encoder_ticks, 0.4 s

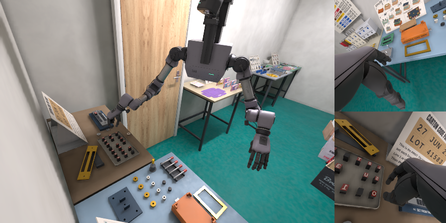R joints 0 27 93 0 -67 50, 469 -506 83, 0 0 -100, 73 -69 0, 9, tips 15 29 124, 22 64 126, 5 43 74, -11 40 66, -27 37 60. L joints 3 30 117 25 -80 13, 487 386 198, 0 0 -100, -100 0 0, 96, tips 15 12 123, 26 -105 124, 5 -106 125, -16 -106 122, -40 -102 103. Torso joints 594. Base. Camera 1214 162 795, -81 -29 -51, -38 92 8
2053,2358,3101,2045,1286,2614,9,15,29,124,22,64,126,5,43,74,-11,40,66,-27,37,60,2086,2391,3376,2333,1137,2199,96,15,12,123,26,-105,124,5,-106,125,-16,-106,122,-40,-102,103,594,0,0,2048

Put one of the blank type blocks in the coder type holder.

2096,2244,3039,1943,1311,2588,10,15,30,124,22,63,126,5,43,74,-11,40,66,-27,37,59,2085,2390,3376,2333,1137,2199,96,15,12,123,26,-105,124,5,-106,125,-16,-106,122,-40,-102,103,594,0,0,2048
